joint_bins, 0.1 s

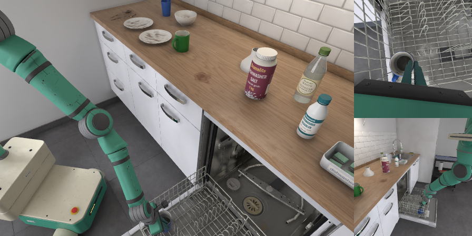R joints -1 43 109 35 -39 -45 -102, 620 -156 368, 31 19 -93, 48 -88 -2, 8. Camera 749 -572 1511, -12 71 -69, 99 16 -1

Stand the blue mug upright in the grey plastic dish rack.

132 127 126 121 125 131 130 0
